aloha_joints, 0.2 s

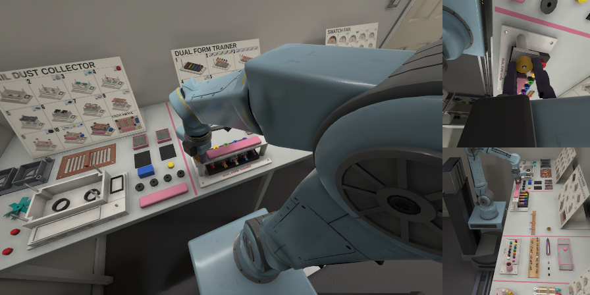R joints 6 -11 23 130 -15 70 -121, 314 93 112, 0 0 -100, 91 43 0, 25. Torso joints 296. Base. Camera 13 155 502, 61 -26 -75, -38 -92 0
[0.109, -0.183, 0.396, 2.266, -0.259, 1.224, -2.105, 0.34, 0.296, 0.000, 0.000, 0.000]

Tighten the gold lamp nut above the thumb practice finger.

[0.109, -0.185, 0.396, 2.268, -0.259, 1.226, -2.105, 0.25, 0.296, 0.000, 0.000, 0.000]
